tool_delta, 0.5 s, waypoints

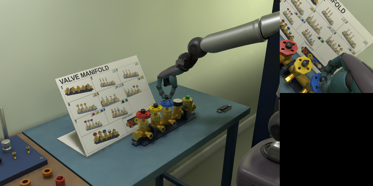R 103 480 1128, 0 100 0, -87 0 49, 11, tips 16 31 124, 24 57 125, 7 57 125, -10 42 56, -22 41 51. Base. Camera 632, 0 38 92, 100 1 0

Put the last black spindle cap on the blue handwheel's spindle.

R498498501500500500489t501508498i499496499m500496499r500500500l501499501
